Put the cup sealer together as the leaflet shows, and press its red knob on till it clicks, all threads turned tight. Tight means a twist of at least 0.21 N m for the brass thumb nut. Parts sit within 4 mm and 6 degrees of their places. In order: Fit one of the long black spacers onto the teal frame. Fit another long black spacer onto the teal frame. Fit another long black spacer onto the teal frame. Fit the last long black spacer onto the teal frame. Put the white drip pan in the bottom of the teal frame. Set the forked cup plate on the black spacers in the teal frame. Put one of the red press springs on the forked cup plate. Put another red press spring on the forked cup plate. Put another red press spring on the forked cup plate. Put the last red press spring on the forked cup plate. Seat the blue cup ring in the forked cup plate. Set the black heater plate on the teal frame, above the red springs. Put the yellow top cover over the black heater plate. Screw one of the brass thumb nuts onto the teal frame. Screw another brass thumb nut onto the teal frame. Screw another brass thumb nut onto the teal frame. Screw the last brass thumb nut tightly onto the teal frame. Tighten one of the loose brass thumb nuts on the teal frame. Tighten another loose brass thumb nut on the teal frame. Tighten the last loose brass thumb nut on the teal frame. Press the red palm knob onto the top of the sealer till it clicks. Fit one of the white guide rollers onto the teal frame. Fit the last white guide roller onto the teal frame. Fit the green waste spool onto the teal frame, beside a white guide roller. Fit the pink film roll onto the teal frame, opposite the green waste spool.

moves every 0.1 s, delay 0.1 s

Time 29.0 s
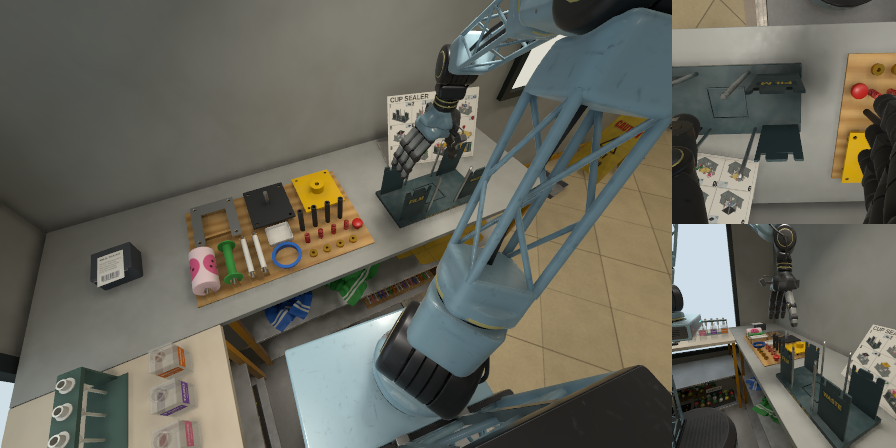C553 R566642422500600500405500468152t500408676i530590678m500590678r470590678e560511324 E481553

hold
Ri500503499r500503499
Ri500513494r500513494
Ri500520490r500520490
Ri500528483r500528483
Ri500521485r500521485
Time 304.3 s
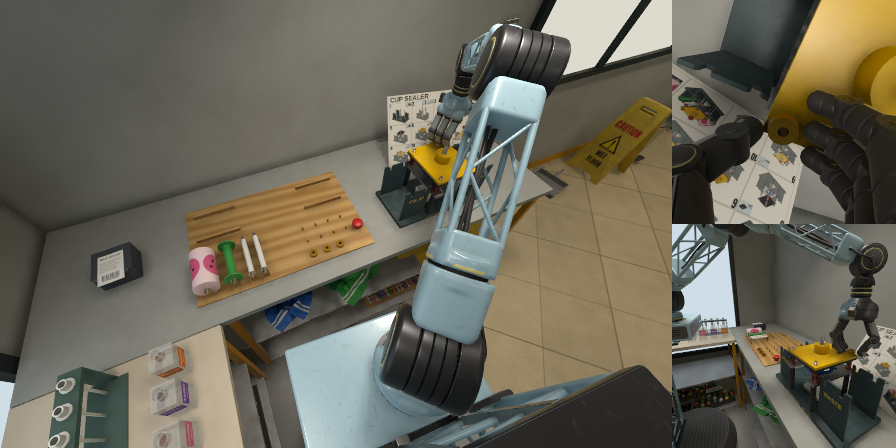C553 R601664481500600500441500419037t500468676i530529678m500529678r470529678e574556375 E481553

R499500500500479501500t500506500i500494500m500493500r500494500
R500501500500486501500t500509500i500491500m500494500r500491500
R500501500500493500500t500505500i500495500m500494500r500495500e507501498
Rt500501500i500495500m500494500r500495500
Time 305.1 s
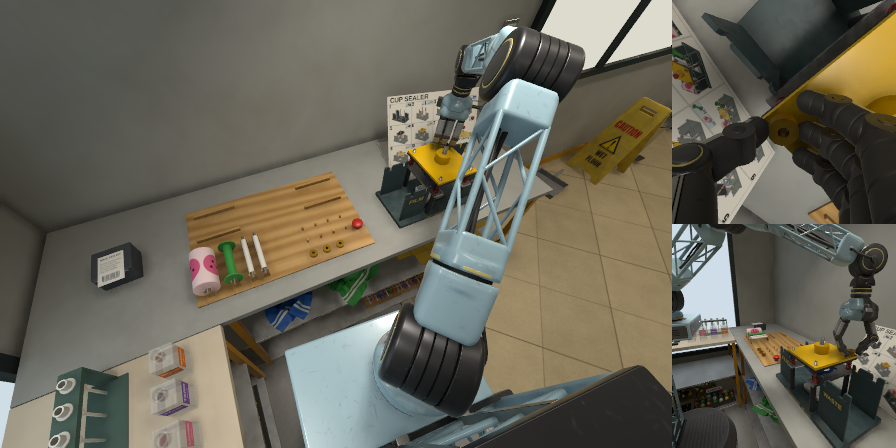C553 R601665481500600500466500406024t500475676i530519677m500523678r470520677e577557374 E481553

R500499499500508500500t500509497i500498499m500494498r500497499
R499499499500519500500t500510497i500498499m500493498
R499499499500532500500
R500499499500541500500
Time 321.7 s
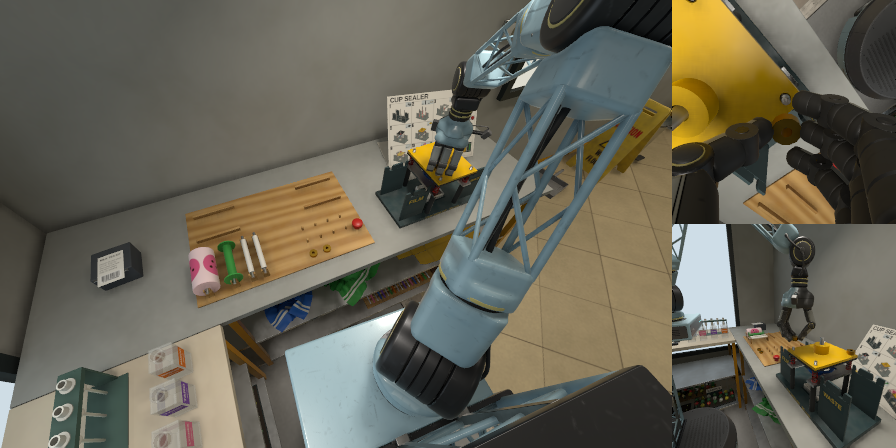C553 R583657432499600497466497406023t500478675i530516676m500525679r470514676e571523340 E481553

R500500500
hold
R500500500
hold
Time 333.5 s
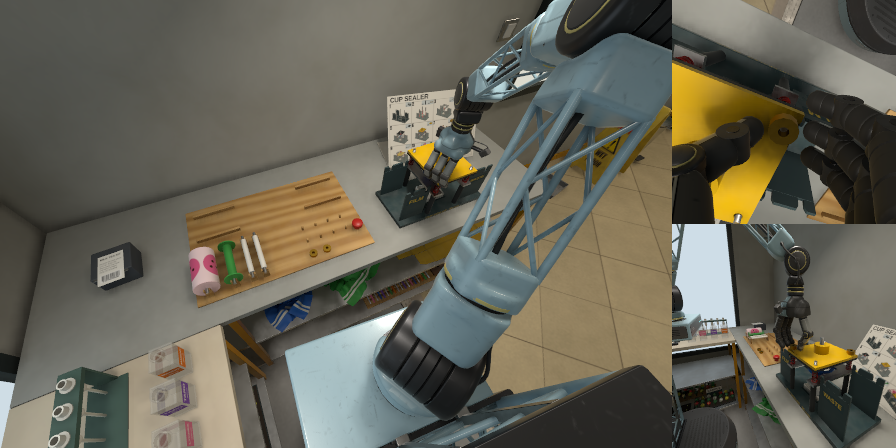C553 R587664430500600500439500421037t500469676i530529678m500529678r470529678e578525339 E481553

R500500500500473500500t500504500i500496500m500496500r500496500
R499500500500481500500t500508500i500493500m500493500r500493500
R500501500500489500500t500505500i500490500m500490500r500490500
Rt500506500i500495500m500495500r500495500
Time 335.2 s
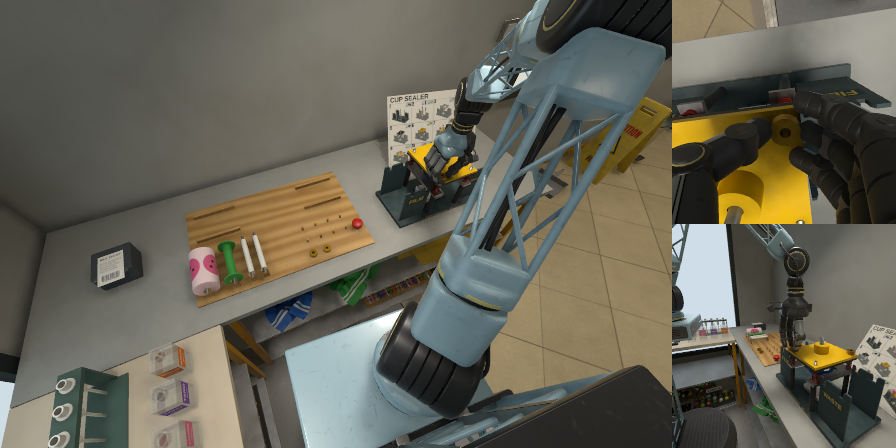C553 R587664430500600500400500496023t500477675i530516676m500524678r470517677e568523342 E481553

R499500500500550499500
R499500500500549499500
R500500500500549499500
R500500500500549500500
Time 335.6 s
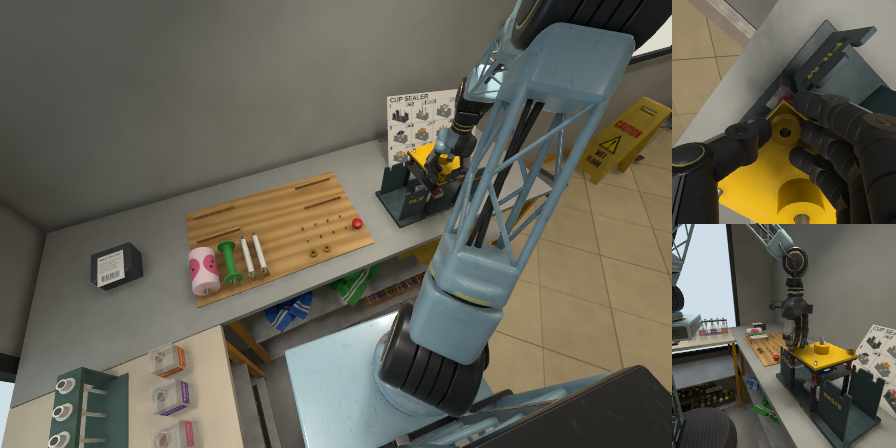C553 R587664430500600500422500562023t500477675i530516676m500524679r470517677e560522345 E481553

R500499500500550500500
R500499500500550499500
R500500500499549499500
R500500500500549499500
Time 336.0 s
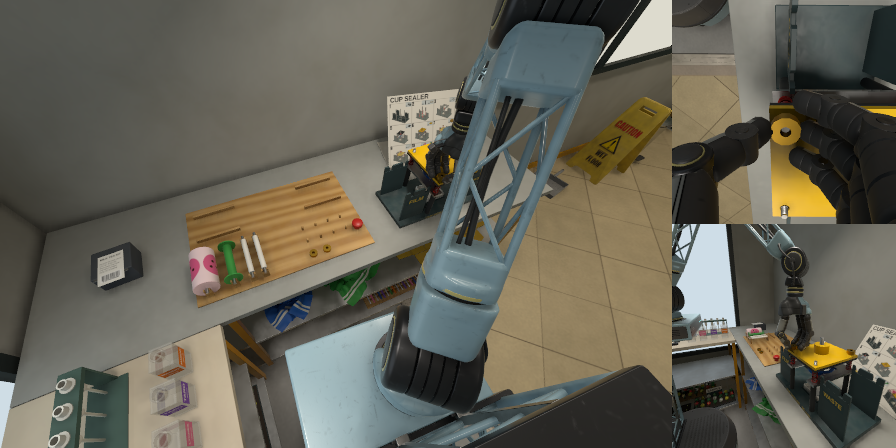C553 R587664430500600500481500598023t500477675i530516676m500524679r470517677e553522347 E481553

R501500501500549500500
R500499500500549500500
R500499501500549499500
R500499501500550499500
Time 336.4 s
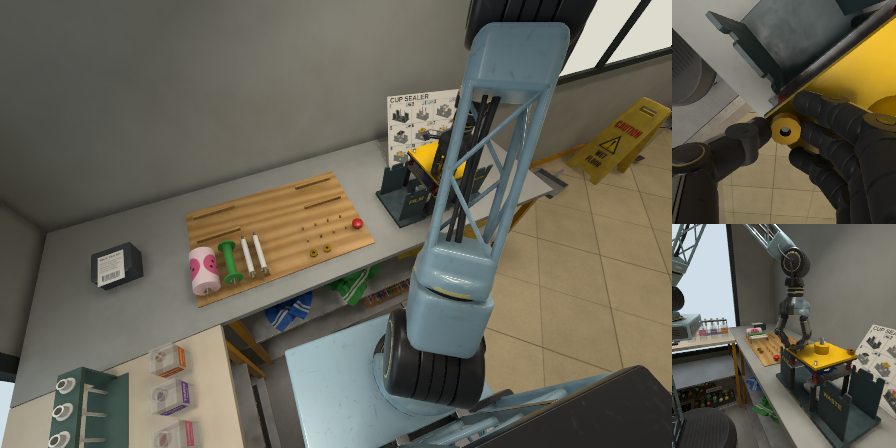C553 R587664430499600500549500587023t500477675i530516676m500524679r470517677e546523350 E481553

R501499500500550499500m500491497r500499500
R501499500500549500500
R501499500500549499500
R501499500500549499500
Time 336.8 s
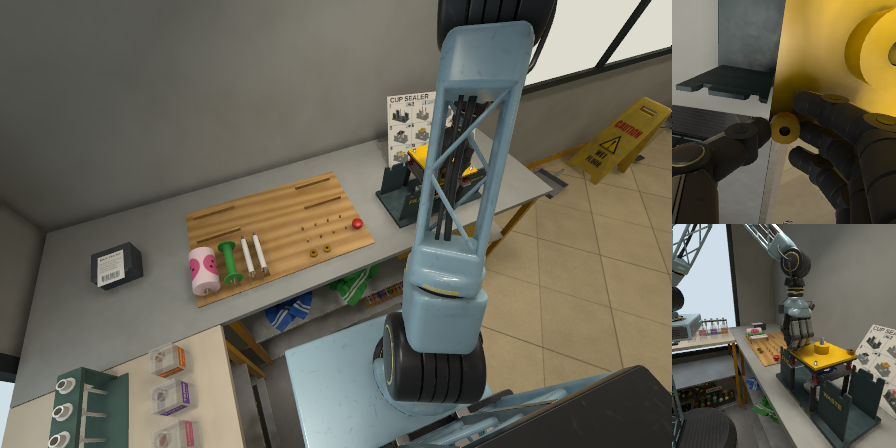C553 R587664430500600500594500534023t500477675i530516676m500523678r470516677e538524353 E481553

R501499500500549499500
R502499500500550500500
R502499500500550500500
R502499500500550499500
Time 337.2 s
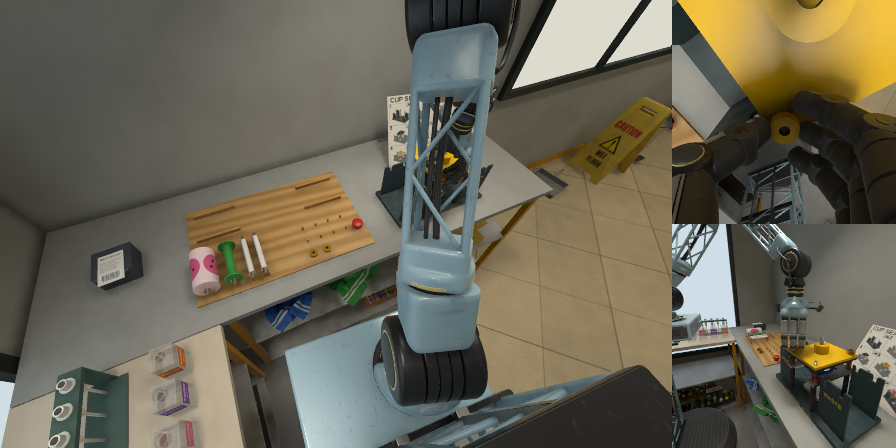C553 R587664430499600500594501465023t500476676i530516676m500523678r470516677e530527356 E481553

R502499499500550499500
R502499499500551499500
R502499499500551499500
R502499499500550499500t500509497
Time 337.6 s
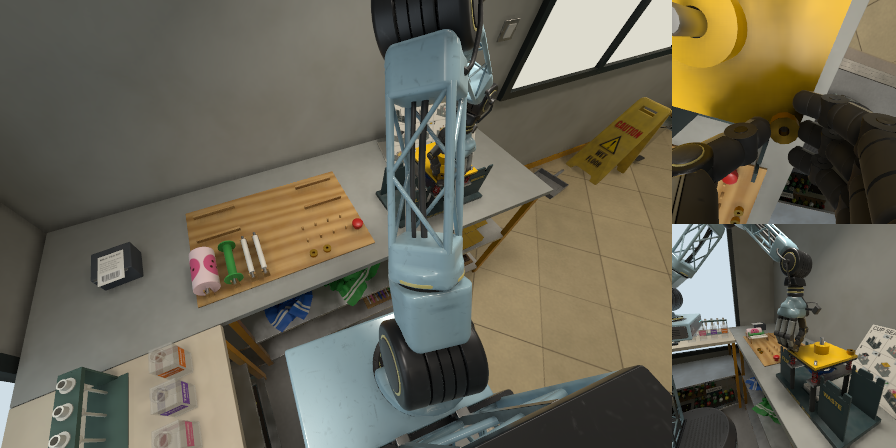C553 R587664430500600500547500412023t500476676i530516676m500522678r470516677e521531360 E481553

R502499499500549499500
R502499498500549500500
R502499498500547500500
R502499498500540500500
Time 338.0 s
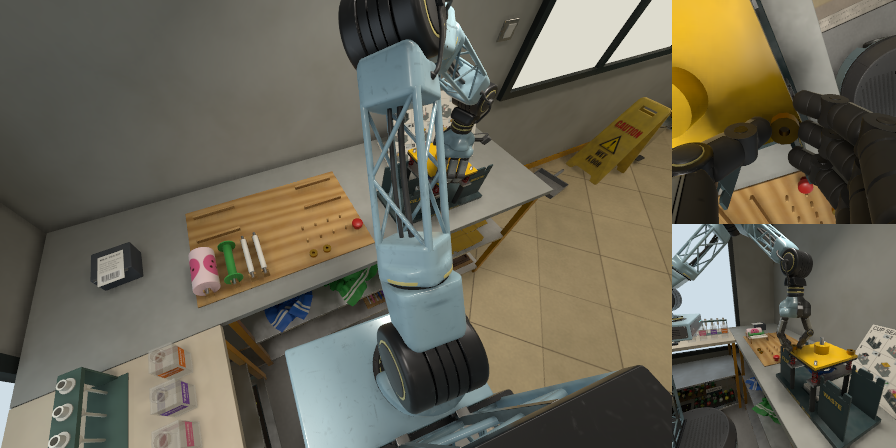C553 R587664430500600500479500402023t500476676i530516676m500523678r470516677e513536364 E481553

R502499498499531499500t500506498m500495498
R501499498499522499500t500501500m500498500
R501499498500515500500t500499500i500501500m500501500
R501500498r500501500
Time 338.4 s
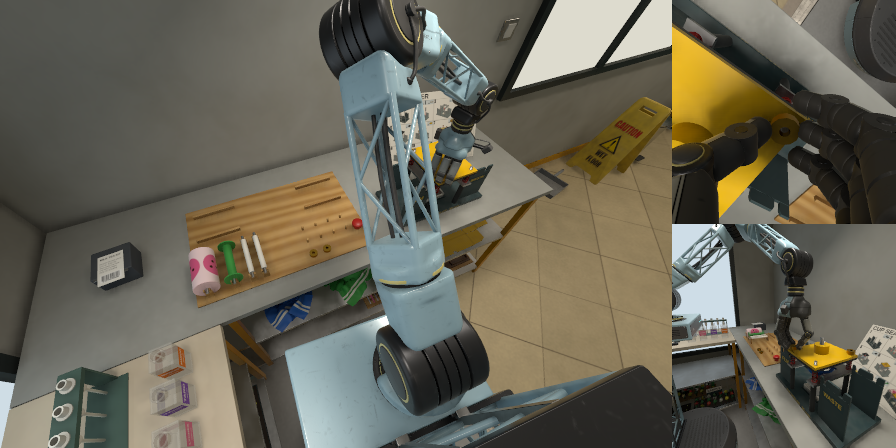C553 R587664430500600500441500419025t500476676i530516676m500524679r470516677e508540366 E481553

Rt500499500i500502500r500502500
Rt500499500i500502500m500501500
Rt500496500i500504500m500504500r500505500
Rt500492500i500509501m500506500r500510501
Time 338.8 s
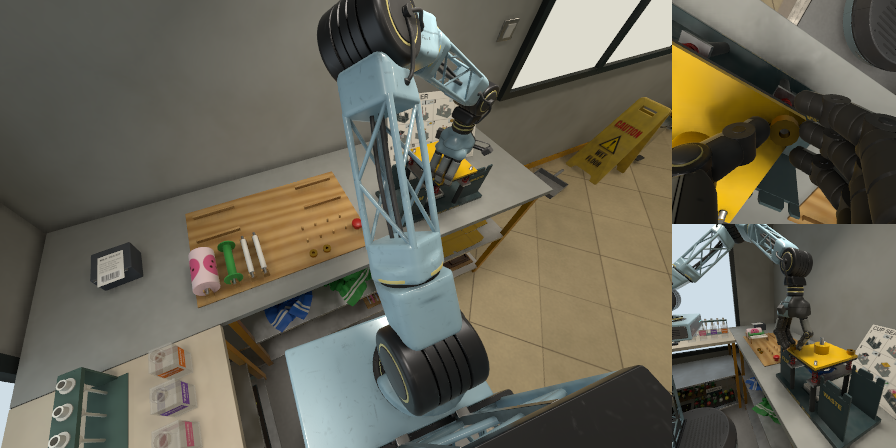C553 R587664430500600500438500421027t500474676i530518676m500525679r470518677e508540367 E481553

Ri500509501m500504499r500510501
Rt500497500
Ri500504501
Rt500501500r500502500
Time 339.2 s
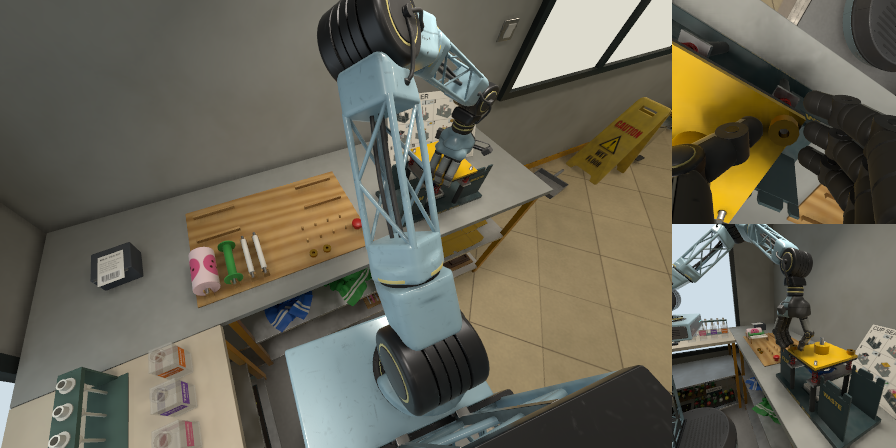C553 R587664430500600500439500421038t500468676i530527677m500529678r470528678e508540367 E481553

hold
hold
R500500500500489500500e501499500
R500500500500477500500
R500500500500464500500
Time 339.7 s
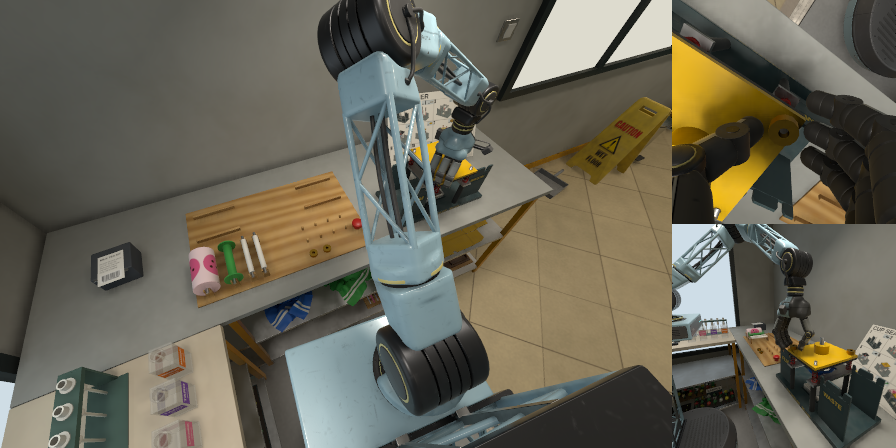C553 R587665430500600500451500413037t500468676i530528678m500529678r470529678e509539366 E481553

R500500500500456500500
R500500500500451500500
R500500500499451500500
R500499500499450501500
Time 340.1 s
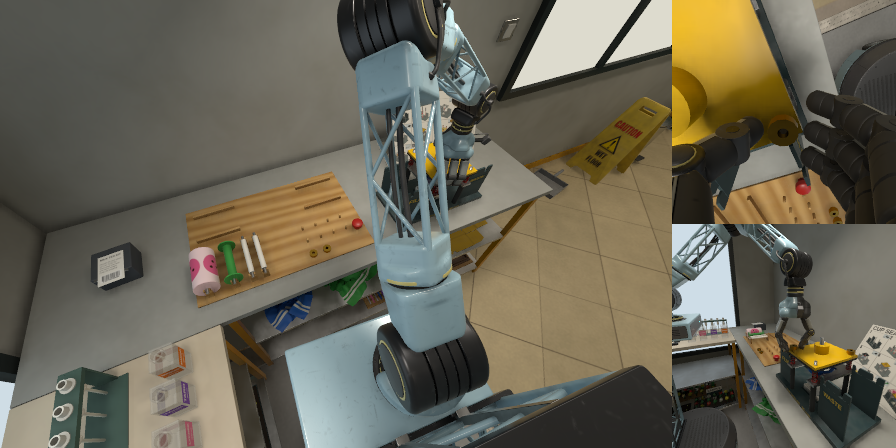C553 R587665430500600500516500401037t500468676i530528678m500529678r470529678e517533362 E481553

R500499500500449501500
R500500500500449501500
R500500500500449501500
R500500500500449501500
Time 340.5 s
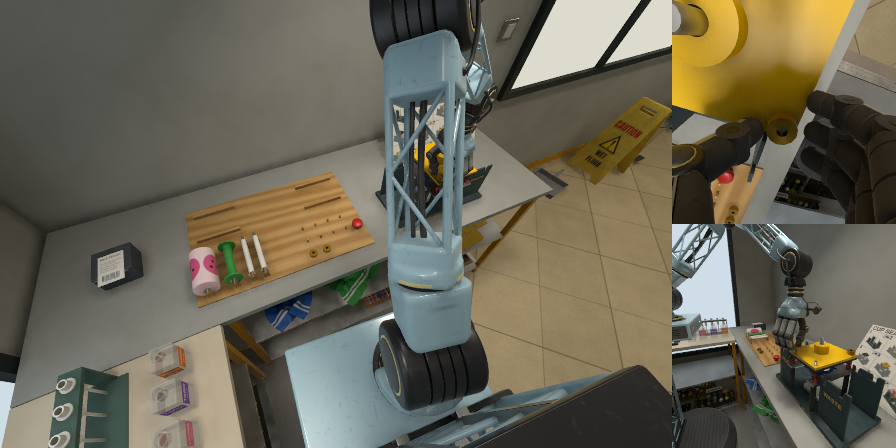C553 R587665430500600499578500437037t500468676i530528678m500529678r470529678e527529358 E481553

R500499499500450501500
R500499499500450500500
R499500500500451500500
R500500500500451501500
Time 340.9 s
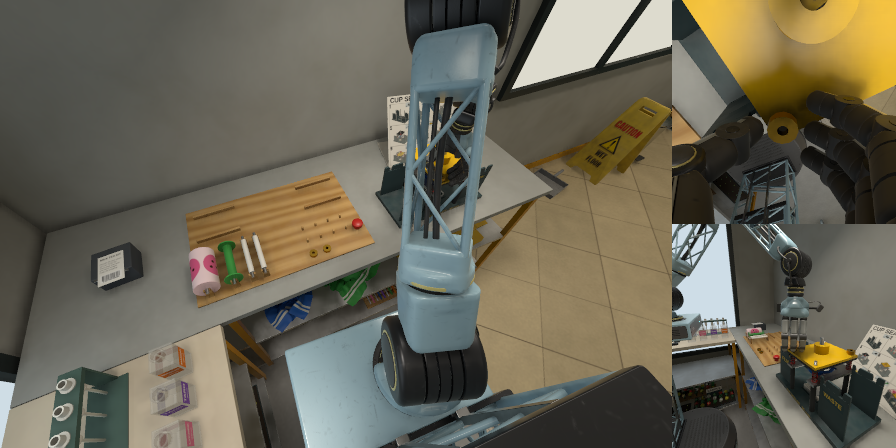C553 R587665430501600500600499504037t500468676i530528678m500529678r470529678e535525354 E481553

R500500500500451501500
R501500500500451501500
R500500500500451501500
R500500500500451501500
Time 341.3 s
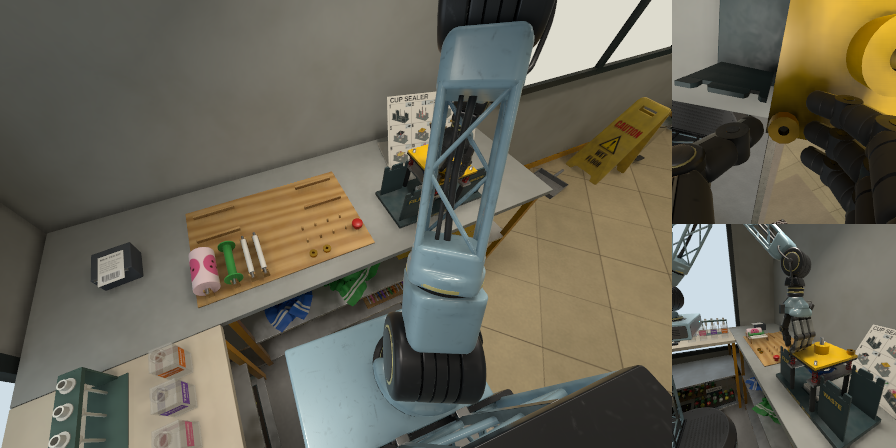C553 R587665430500600500574500567037t500468676i530528678m500529678r470529678e543524351 E481553

R500500500500451501500
R500500500500451500500
R500499500500451500500
R500499500500451501500
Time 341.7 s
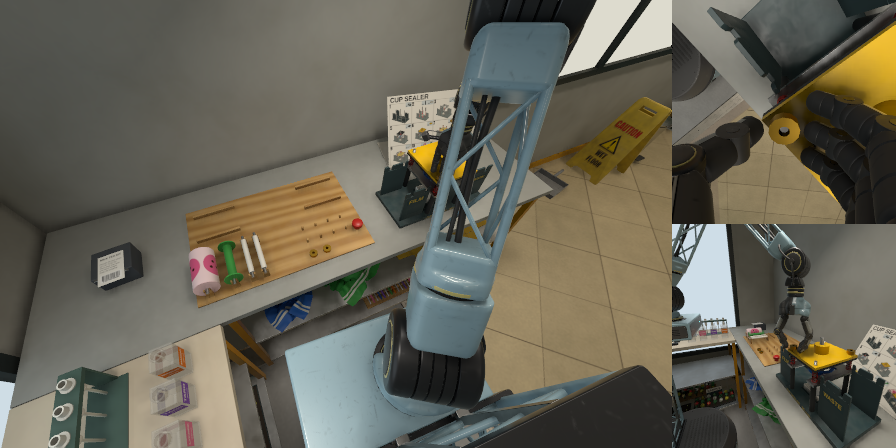C553 R587665430500600500512500599037t500468676i530528678m500529678r470529678e550523349 E481553

R500500500500451501500
R500501500500451501500
R500500500500451500500
R500500500500451500500
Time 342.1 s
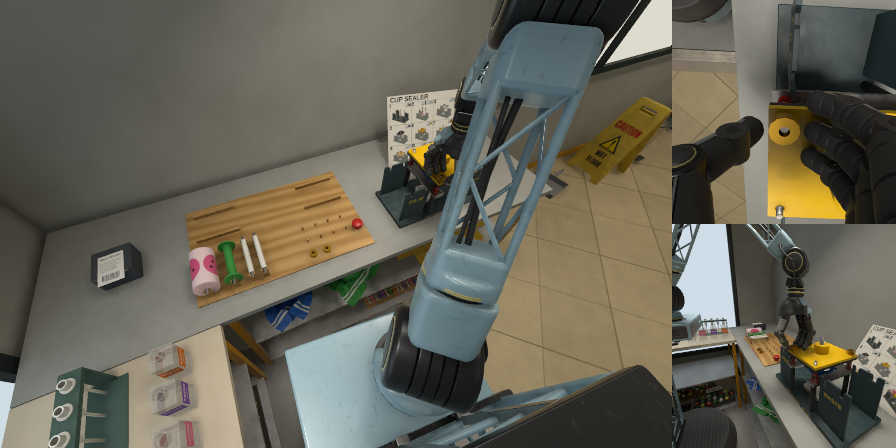C553 R587665430500600500445500584037t500468676i530528678m500529678r470529678e558522346 E481553

R500500500500451501500
R500500500500451501500
R500500500500451501500
R499500500500450500500
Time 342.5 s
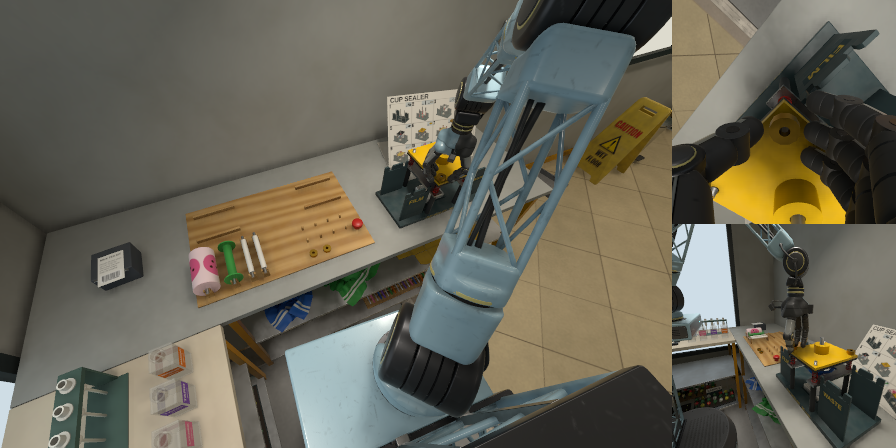C553 R587665430500600500404500528037t500468676i530528678m500529678r470529678e565523344 E481553

R499500500500450500500
R500499500500451500500
R500499500500451501500
R500500500500451501500
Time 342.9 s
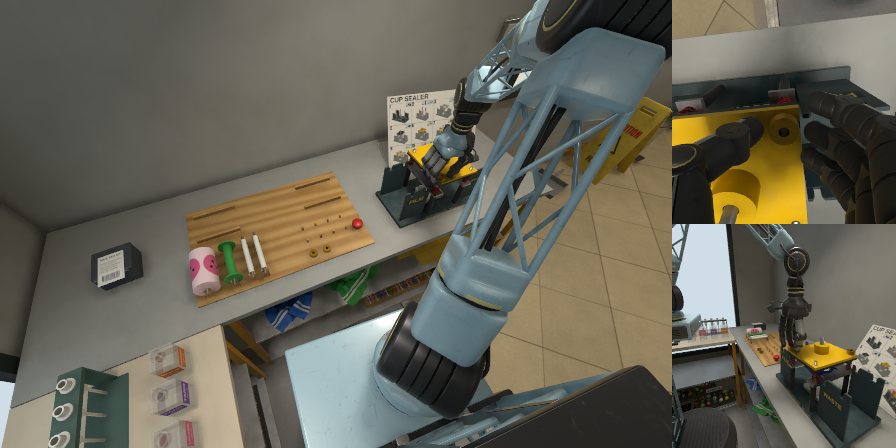C553 R587664430500600500409500459037t500468676i530528678m500529678r470529678e573524341 E481553

R500501500500451501500
R500500499500457500500
R500500500500465500500t500501500
R499500500500475500500t500505500i500496500m500497500r500497500
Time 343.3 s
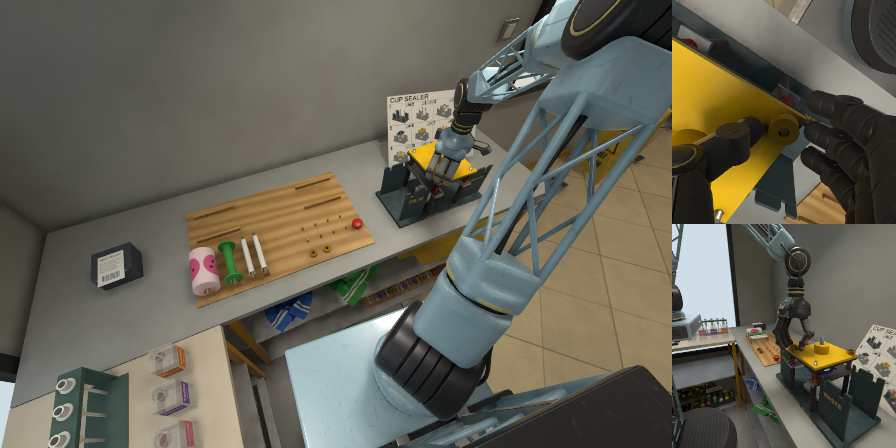C553 R587665430500600499450500414037t500469676i530528678m500529678r470529678e579525339 E481553

R500501500500482501500t500508500i500493500m500493500r500493500
R500501500500489501500t500506500i500490500m500490500r500490500
Rt500506500i500495500m500496500r500496500
Rt500501500i500496500m500501500r500496500
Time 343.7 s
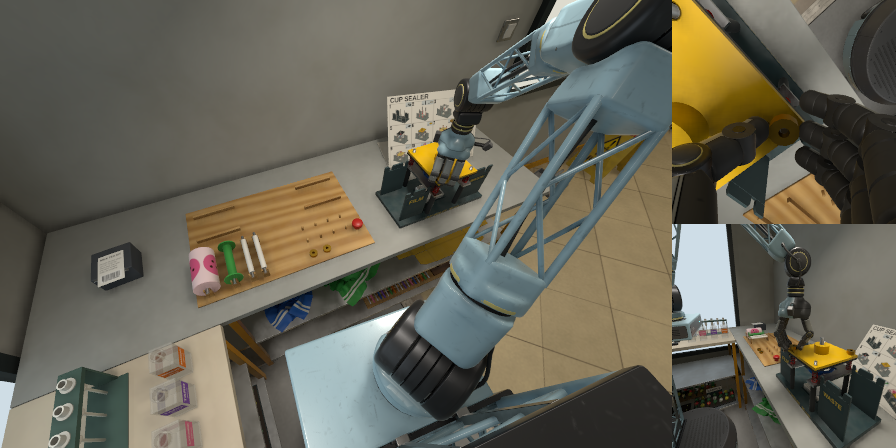C553 R587665430500600499466499406026t500474676i530520678m500524678r470521678e582526339 E481553

Rt500503499i500500499m500498500r500501500
Rt500507497i500499499m500496499r500498499
R500500500500508500500t500510496i500497499m500493498r500497499
R500500499500520500500
R499500499500533499500
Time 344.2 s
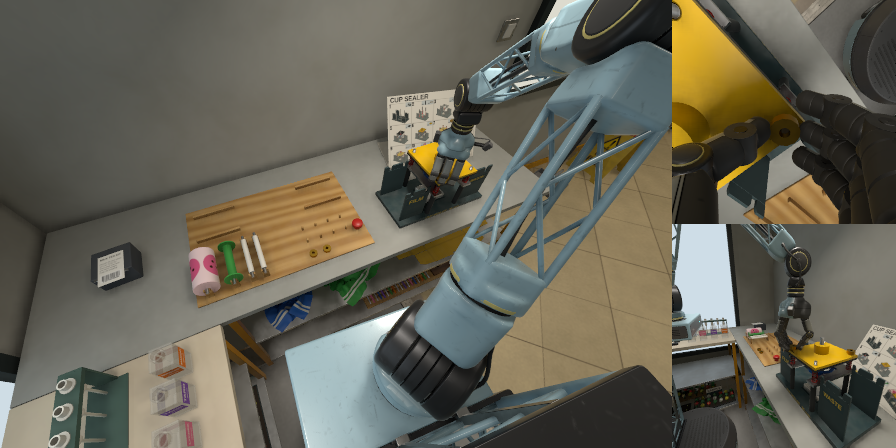C553 R587665430500600499459499409024t500477675i530518677m500524678r470519677e581526339 E481553

R499500499500542499500m500493498
R499499499500548499500r500499500
R500499499500550500500
R500499499500550500500i500499500
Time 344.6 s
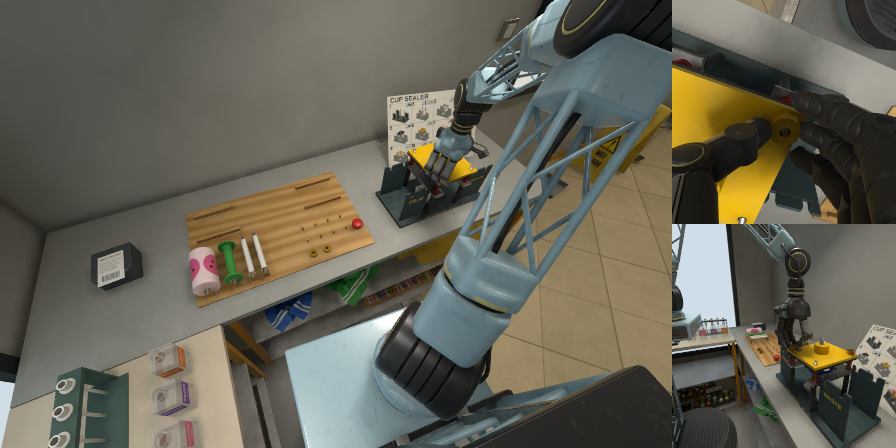C553 R587665430500600500415500448023t500477675i530517677m500523678r470518677e573524341 E481553

R499499499500550500500
R499499499500550499500t500508498
R499499499500550499500
R499499499500550499500
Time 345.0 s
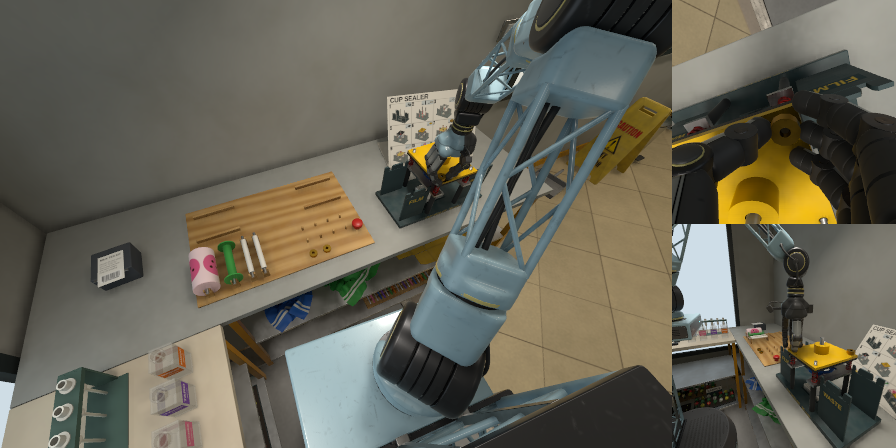C553 R587665430500600500401500516023t500477675i530516677m500524678r470517677e566523344 E481553

R499499500500550500500m500492498r500499500
R499499500500549500500
R499499500500549499500t500509498i500499500
R499500500500550499500
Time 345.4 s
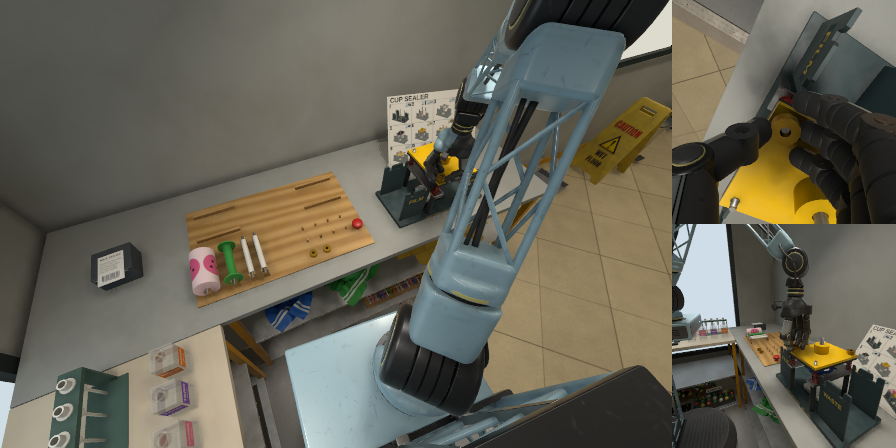C553 R587665430500600500435500576023t500477676i530516677m500524678r470516677e558522346 E481553

R499500500500550500500t500509497m500491498
R500500501500550500500
R500500501500549499500
R500500501500549499500
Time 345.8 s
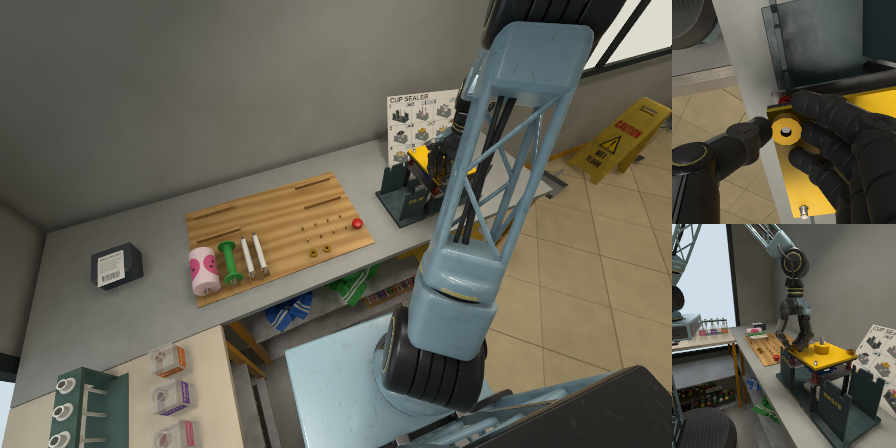C553 R587665430500600500501500600023t500478676i530515677m500524678r470516677e551523349 E481553

R500500501500549499500
R501500501500550500500
R501499501500550500500
R501499501500550499500
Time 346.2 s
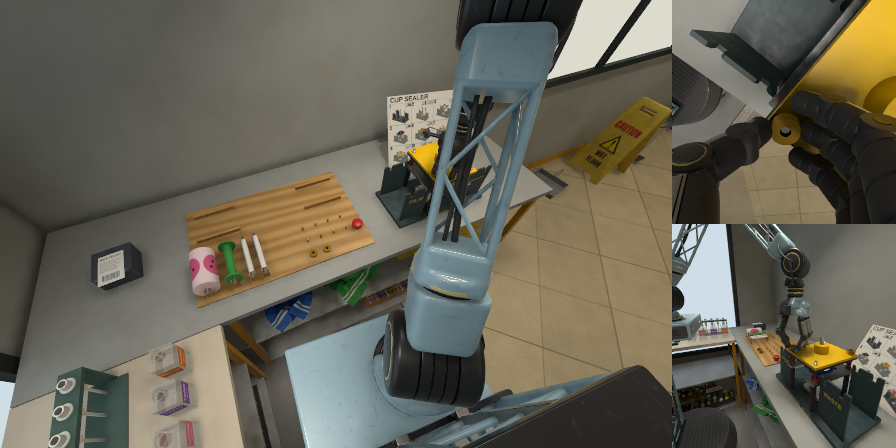C553 R587665430500600500565500576023t500477676i530515677m500524678r470516677e544523351 E481553

R501500501500549499500
R501500501500549499500
R502499500500550500500
R502499500500550500500
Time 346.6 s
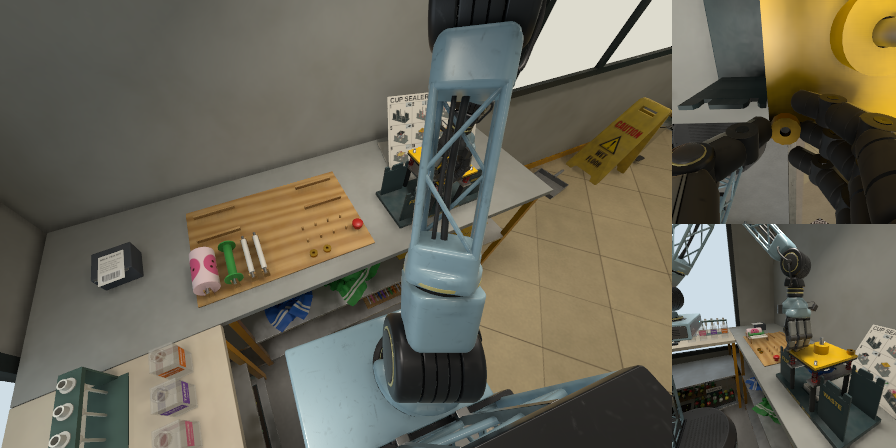C553 R587665430500600500599500515023t500477676i530515677m500523679r470516677e536525354 E481553

R502499500500550499500
R502499500500551499500
R502499500500552499500
R502499499500552499500
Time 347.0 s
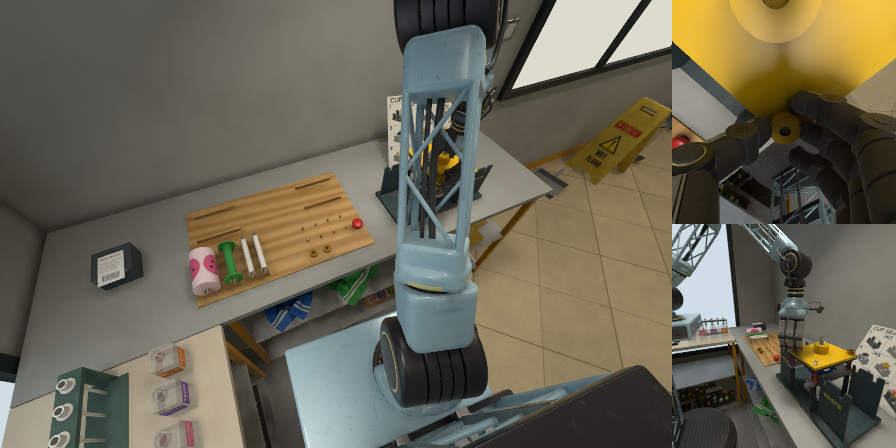C553 R587665430500600500584500446023t500477676i530515677m500523679r470516677e528528358 E481553

R502499499500551499500
R502499499500551500500
R502499499500550500500
R502499498500550499500
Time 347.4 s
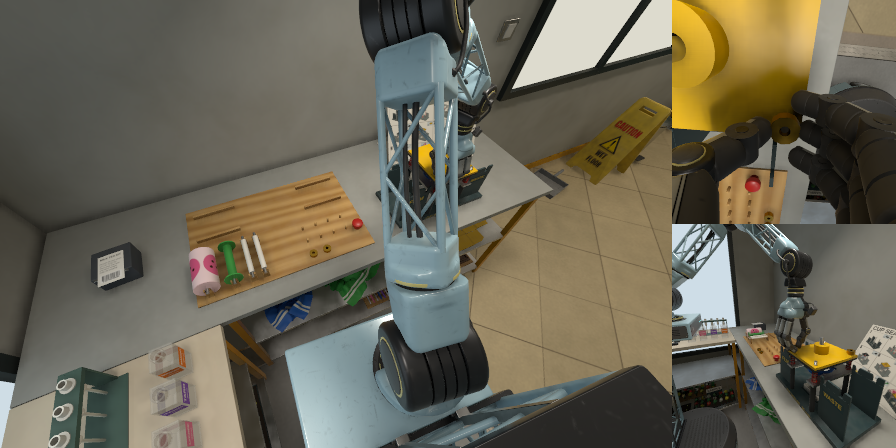C553 R587665430499600500527500404023t500477676i530515677m500523679r470516677e519533362 E481553

R502499498500550499500
R502499498500546499500m500492497
R502499498500538500500
R501499498500529500500t500505499m500495499
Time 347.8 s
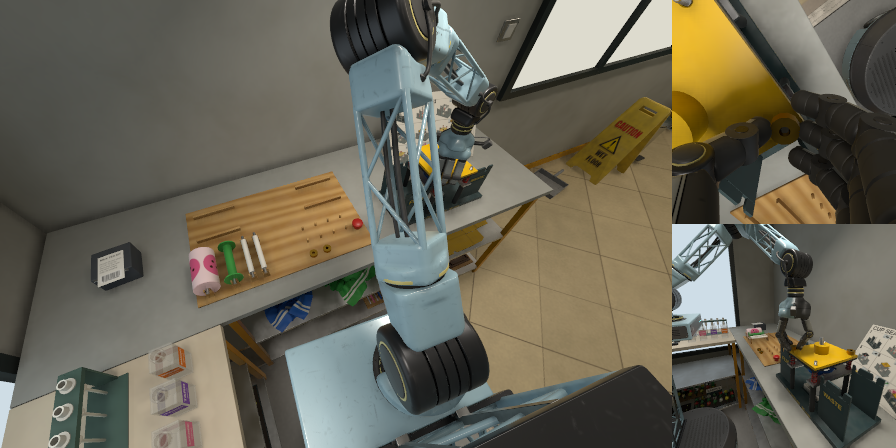C553 R587665430500600500461500408023t500477676i530515677m500523679r470516677e510538366 E481553

R501499498499521500500t500501500m500499500
R501499498499513500500t500499500i500501500m500501500r500501500
R501499499500506500500
Rt500499499i500502500m500501499r500502500
